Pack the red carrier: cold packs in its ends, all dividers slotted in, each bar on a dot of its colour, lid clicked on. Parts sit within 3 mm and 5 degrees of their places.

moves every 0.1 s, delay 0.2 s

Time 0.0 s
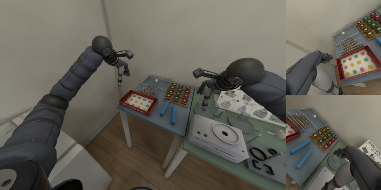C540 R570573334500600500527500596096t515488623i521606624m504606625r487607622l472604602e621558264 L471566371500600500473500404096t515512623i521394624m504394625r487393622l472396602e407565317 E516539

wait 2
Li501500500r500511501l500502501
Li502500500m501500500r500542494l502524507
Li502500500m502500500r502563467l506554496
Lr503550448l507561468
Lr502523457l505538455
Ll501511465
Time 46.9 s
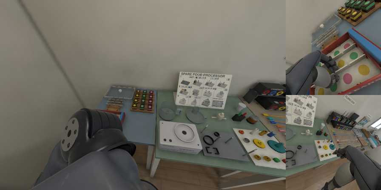C541 R621572268500600500581500559096t515488623i521606624m504606625r487607622l472604602e619557181 L425652345501600503490503401013t515467624i525439625m507440625r490459559l479461554e420606241 E554541

Lr500500502l500500502
Lr500500502
Lr500500502l501500502
Lr500500502
L500498500
L500491500r500501501
L500482501r500501501
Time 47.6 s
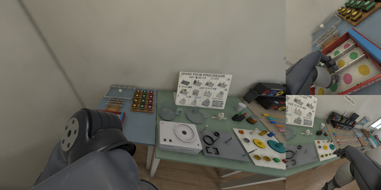C541 R621572268500600500581500559096t515488623i521606624m504606625r487607622l472604602e619557181 L425652345501600503490503401014t515467625i524438625m507439625r490459564l479461559e420606241 E554541

L502473508500501500500
L503469518499501500500
L506478533499501500500
L508491546499502500500
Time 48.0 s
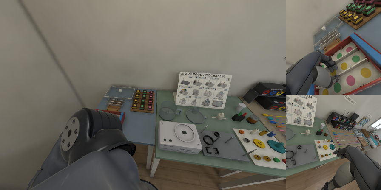C541 R621572268500600500581500559096t515488623i521606624m504606625r487607622l472604602e619557182 L425642348501600503490503401014t515468625i524438625m507439625r490460566l479461560e414603246 E554541

L509501552
L509506553499501501500
L509508552
L508509550500501500500
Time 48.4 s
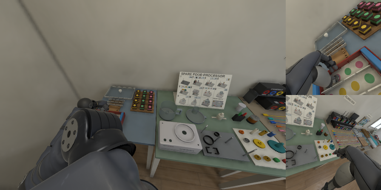C542 R621572268500600500581500559096t515488623i521606624m504606625r487607622l472604602e619557181 L429639368501600501488501401014t515468625i524438625m507439625r490460566l479461560e410606270 E554541

L508509545
L507509538
L505509526500501501500
L503509514
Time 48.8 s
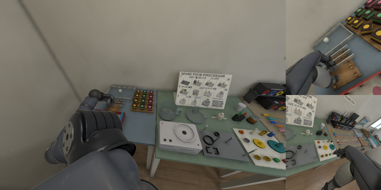C541 R621572268500600500581500559096t515488623i521606624m504606625r487607622l472604602e619557181 L432643387501600500486500401014t515468625i524438625m507439625r490460566l479461560e411607286 E554541

L501505505
L500501501
hold
hold
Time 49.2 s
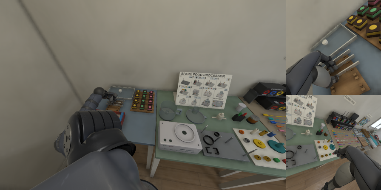C541 R621572268500600500581500559096t515488623i521606624m504606625r487607622l472604602e619557181 L433646395500600499485499401014t515467625i524438625m507439625r490460566l479461560e413607294 E554541

L501506500
L502512499
L501514499
L500513500
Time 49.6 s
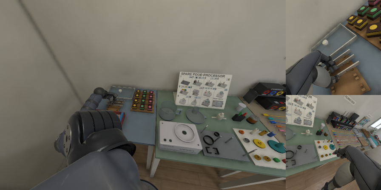C541 R621572268500600500581500559096t515488623i521606624m504606625r487607622l472604602e619557181 L433647395500600500485500401014t515467625i524438625m507439625r490460566l479461560e414607294 E554541

L500508500
hold
Lm500498501
Lt500495500i500504500m500502501
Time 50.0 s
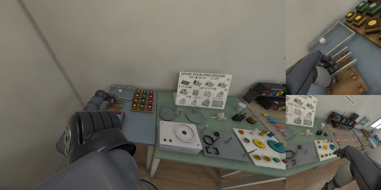C541 R621572268500600500581500559096t515488623i521606624m504606625r487607622l472604602e619557182 L433652395500600500485500401013t515467625i524438625m506440624r490460566l479461560e415609293 E554541

Li500505500m500503501
Lt500495500i500505500m500504501
Lt500495500i500506500m500504501
Lt500495500i500506500m500505500
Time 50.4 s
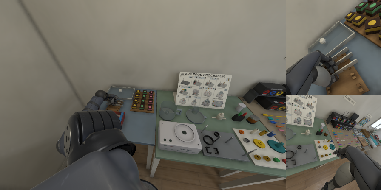C541 R621572268500600500581500559096t515488623i521606624m504606625r487607622l472604602e619557182 L434652395500600501485501401007t515464625i524441626m506443625r490460566l479461560e415609293 E554541

Lt500495500i500506500m500505500
Lt501493497i499502498m500502498
Lt501487495i498505497m499504497r500500497l500500498
Lt502482492i498507496m499507496
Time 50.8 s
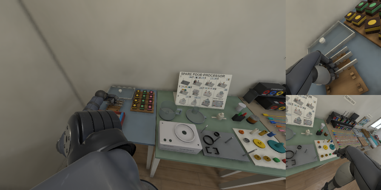C541 R621572268500600500581500559096t515488623i521606624m504606625r487607622l472604602e619557182 L433652395500600500485500401000t515461625i524446626m507446626r490460566l479461560e415609293 E554541

L500500500t502484493m499507496r500500497l501500497
Lt502484494i498509497m499509496r500500497l501499497
hold
Lr500500497l500500498
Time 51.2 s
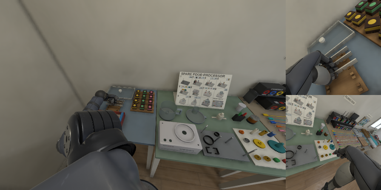C541 R621572268500600500581500559096t515488623i521606624m504606625r487607622l472604602e619557181 L433653395500600500485500401000t515459624i524446625m506446625r490460563l479461557e415609293 E554541

Lm500508496r500499497l500500498
L500499500
L500495500r500499498l500499498
L500490500
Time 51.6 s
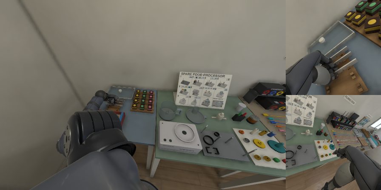C541 R621572268500600500581500559096t515488623i521606624m504606625r487607622l472604602e619557181 L433653395500600500485500401000t515459624i523447626m506446625r490459559l479460554e415608293 E554541

L500485500r500499498l500499498
L500483499500502500500
L500486498501509499500
L500491495501515499500r499499499l500499499
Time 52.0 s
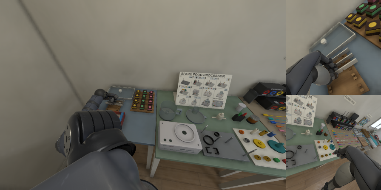C541 R621572268500600500581500559096t515488623i521606624m504606625r487607622l472604602e619557181 L434648395500600500485500401000t515459624i523447626m506446625r490458557l478459552e413607294 E554541

L500493492500517499500
L501493489500517499500
L501494484501517499500
L502495480501517499500
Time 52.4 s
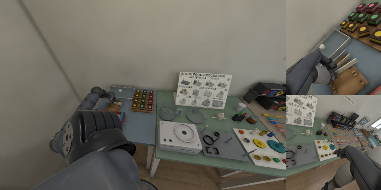C541 R621572268500600500581500559096t515488623i521606624m504606625r487607622l472604602e619557181 L434644393501600501467501406000t515459624i523447626m506446625r490458556l478458551e410603293 E554541

L502496476501517499500
L502497474500517499500
L502498474500516499500
L503498475500516499500
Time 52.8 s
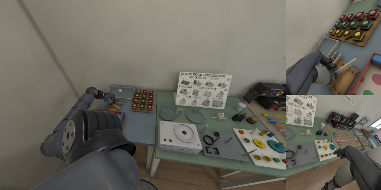C541 R621572268500600500581500559096t515488623i521606624m504606625r487607622l472604602e619557181 L435641383502600502441503420000t515459624i523447626m506446625r490457556l478458551e406600286 E554541

L502498477500517499500
L502498479500517499500
L502499478500516499500
L502499477501516499500
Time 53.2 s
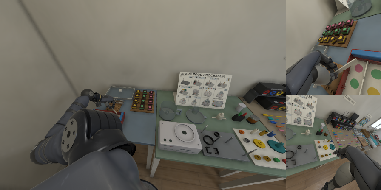C541 R621572268500600500581500559096t515488623i521606624m504606625r487607622l472604602e619557182 L436640374504600502424504435000t515459624i523447626m506446625r490457556l478458551e404599282 E554541

L502499474501516499500
L503499472500516499500
L503500474500517499500e503504490
L502501477500517499500e506508494
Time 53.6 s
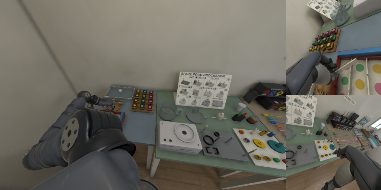C541 R621572268500600500581500559096t515488623i521606624m504606625r487607622l472604602e619557181 L437640363505600502411506456000t515459624i523447626m506446625r490457556l478458551e403598276 E554541

L502502482500517499500e503504498
L501502487500516500500
L500503491500513500500
L500504494500509499500
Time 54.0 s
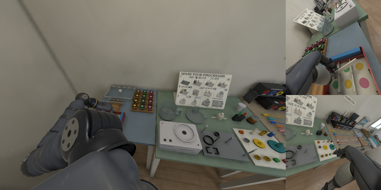C541 R621572268500600500581500559096t515488623i521606624m504606625r487607622l472604602e619557181 L438640352507600501402507483000t515459624i523447626m506446625r490457556l478458551e404599274 E554541

hold
L500501500500501500500
hold
hold
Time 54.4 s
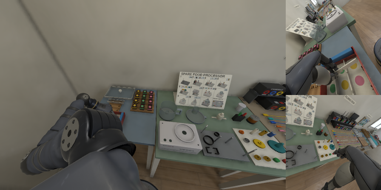C541 R621572268500600500581500559096t515488623i521606624m504606625r487607622l472604602e619557181 L438642350508600501400508494000t515459624i523447626m506446625r490457556l478458551e404599274 E554541

L501503500499501501500
L501506499
L501507499500501501500
L500507499
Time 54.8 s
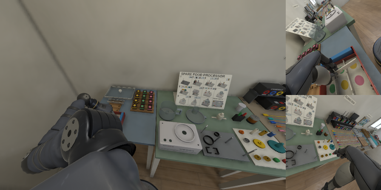C541 R621572268500600500581500559096t515488623i521606624m504606625r487607622l472604602e619557181 L438643350507600500400507496000t515459624i523447626m506446625r490457556l478458551e404599275 E554541

L500505500500505500500
L500502500500511500500
L500500501500512500500
L500500501500509500500
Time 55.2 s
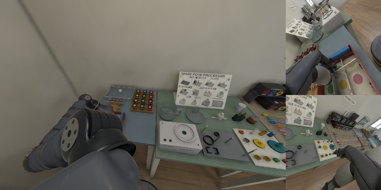C541 R621572268500600500581500559096t515488623i521606624m504606625r487607622l472604602e619557182 L438645350506600499400506504000t515459624i523447626m506446625r490457556l478458551e404599278 E554541

L500500500500505500500
hold
hold
hold
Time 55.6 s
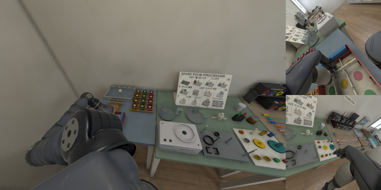C541 R621572268500600500581500559096t515488623i521606624m504606625r487607622l472604602e619557181 L438645350506600499401506513000t515459624i523447626m506446625r490457556l478458551e403598280 E554541

L500502500
L500504499i498509496r500499500
L499504499501500500500
L499504500
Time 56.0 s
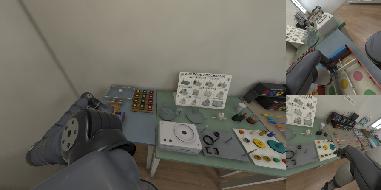C541 R621572268500600500581500559096t515488623i521606624m504606625r487607622l472604602e619557181 L438646350506600499401506513000t515459624i523447626m506446625r490457556l478458551e403598280 E554541

L500506500
L500507500
L500504500
hold
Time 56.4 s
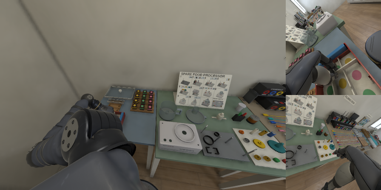C541 R621572268500600500581500559096t515488623i521606624m504606625r487607622l472604602e619557181 L438649350506600500401506513000t515460624i523447625m506447625r490457556l478458551e404599280 E554541

hold
hold
L500504500
L500508500
L500507500
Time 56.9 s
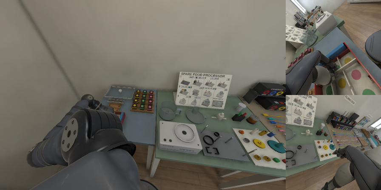C541 R621572268500600500581500559096t515488623i521606624m504606625r487607622l472604602e619557181 L438649350506600500401506513000t515460624i523447625m506447625r490457556l478458551e404599280 E554541

L500504500t501488495i499507497m500506497
Lt500496499i500502499m500502499
Lt500501500i500499500m500499500
Lt500502500i500498500m500498500
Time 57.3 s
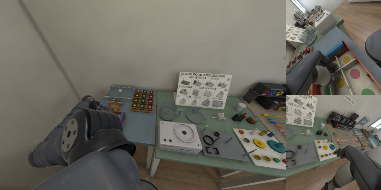C541 R621572268500600500581500559096t515488623i521606624m504606625r487607622l472604602e619557181 L438652350506600500401506513000t515460624i524447625m506447625r490457556l478458551e405600280 E554541

Lt500503500i500497500m500497500
Lt500504500i500496500m500496500
Lt500505500i500494500m500495500r500502504l501502504
Lm500496500r500501503l500501503
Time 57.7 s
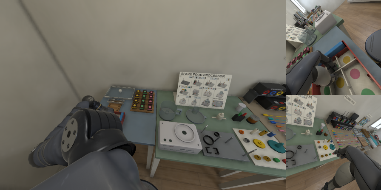C541 R621572268500600500581500559096t515488623i521606624m504606625r487607622l472604602e619557181 L438652350506600500401506513006t514464624i524443625m506443625r490457556l478458551e405600280 E554541

Lr500502507l501502506
Lr500501504l500501503
Lr500500504l500500503
Lr500500502l500500502
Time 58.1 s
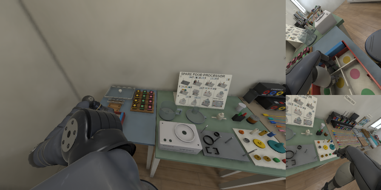C541 R621572268500600500581500559096t515488623i521606624m504606625r487607622l472604602e619557181 L438652350506600500401506513013t514467624i524439625m506439625r490459561l478460556e405600280 E554541

Lr500500502
Lr500500502
Lr500500502l501500501
L500499500r500501501l501500501
L500492500r500501501
L500484500500499500500
L500485502500492500500
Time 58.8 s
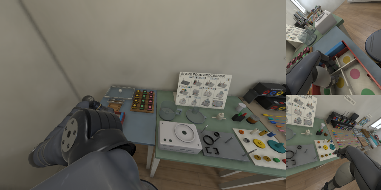C541 R621572268500600500581500559096t515488623i521606624m504606625r487607622l472604602e619557181 L438651350506600500401506513014t515467624i524439625m506439625r490460566l479461559e404599280 E554541

L500489504499486500500
L499492508499483500500
L499494513500482501500
L499495518500483501500
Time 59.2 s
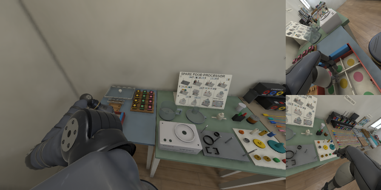C541 R621572268500600500581500559096t515488623i521606624m504606625r487607622l472604602e619557182 L438645351506600500400506499014t515467624i524439625m506439625r490460566l479461559e404599277 E554541

L499496521499483500500
L498497526499483501500
L498498529500483501500
L498499528500483501500
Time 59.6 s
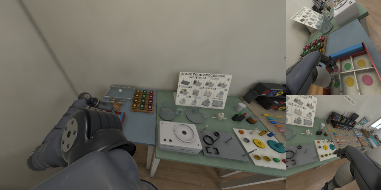C541 R621572268500600500581500559096t515488623i521606624m504606625r487607622l472604602e619557181 L437643359505600500404505472014t515467624i524439625m506439625r490460566l479461559e405601279 E554541

L498499525500483501500
L498499524500483501500
L499500523500483501500
L499500523500483501500
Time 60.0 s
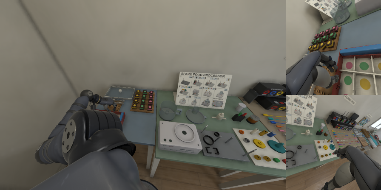C541 R621572268500600500581500559096t515488623i521606624m504606625r487607622l472604602e619557181 L436643372504600500415503448014t515467624i524439625m506439625r490460566l479461559e407602284 E554541

L499500524500483501500
L498500524500484501500
L498499525500484500500
L498500528500483501500
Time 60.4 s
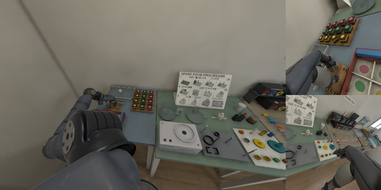C541 R621572268500600500581500559096t515488623i521606624m504606625r487607622l472604602e619557181 L436643381503600500429502430014t515467624i524439625m506439625r490460566l479461559e408603288 E554541

L498502529500483501500
L498502526500483501500
L499503522500483501500
L499504517500483501500
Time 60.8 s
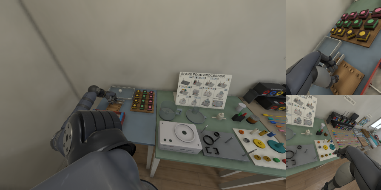C541 R621572268500600500581500559096t515488623i521606624m504606625r487607622l472604602e619557181 L435643395502600500452501412014t515467624i524439625m506439625r490460566l479461559e412604297 E554541

L499505512500483501500
L500505507500484501500
L500505503500487501500
L500503501500493500500
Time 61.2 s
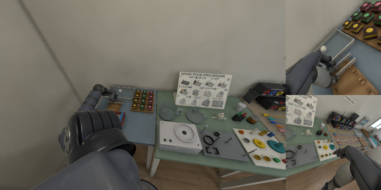C541 R621572268500600500581500559096t515488623i521606624m504606625r487607622l472604602e619557181 L434645402500600500476500403014t515467624i524438625m506439625r490460566l479461559e416607301 E554541

hold
hold
hold
L501506500
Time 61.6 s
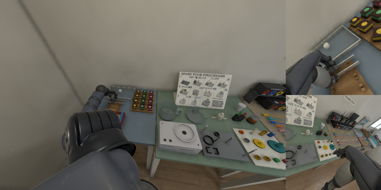C541 R621572268500600500581500559096t515488623i521606624m504606625r487607622l472604602e619557181 L434646402500600500485500401014t515467624i524438625m506439625r490460566l479461559e417608300 E554541

L501512501
L501514501
L500513500
L500508500
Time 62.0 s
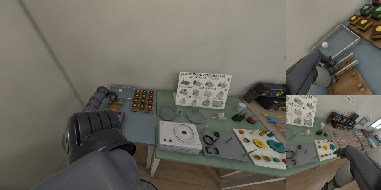C541 R621572268500600500581500559096t515488623i521606624m504606625r487607622l472604602e619557181 L434651402500600500485500401014t515467624i524438625m506439625r490460566l479461559e418609300 E554541

hold
Lm500498501
Lt500496500i500504500m500503501
Lt500495500i500505500m500504501
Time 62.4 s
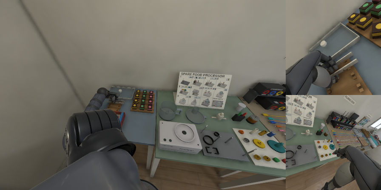C541 R621572268500600500581500559096t515488623i521606624m504606625r487607622l472604602e619557182 L434652403500600501485501401013t515467624i524438625m506440625r490460566l479461559e418609301 E554541

Lt500495500i500505500m500504500
Lt500495500i500505500m500504500
Lt500496500i500505500m500504500
Lt500499500i500506500m500502500
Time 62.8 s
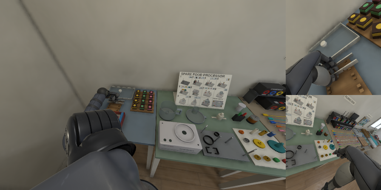C541 R621572268500600500581500559096t515488623i521606624m504606625r487607622l472604602e619557182 L434652403500600501485501401002t515462625i524444626m506445625r490460566l479461559e418609300 E554541

Lt501494498i499502499m500501499r500500499
Lt502487495i498504497m500503497r500500497l500500498
Lt502481492i498506496m500505496
Lt502484494m500507497r500500497l501500497
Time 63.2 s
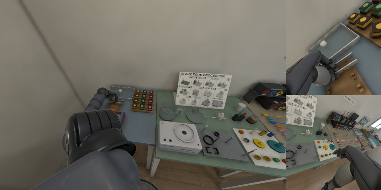C541 R621572268500600500581500559096t515488623i521606624m504606625r487607622l472604602e619557182 L434652403500600500485500401000t515460624i524446625m506446625r490460565l479461559e418609300 E554541

Li498508497r500500497
Lm499508497r500500497l501499498
Lr500500497l500500498
hold
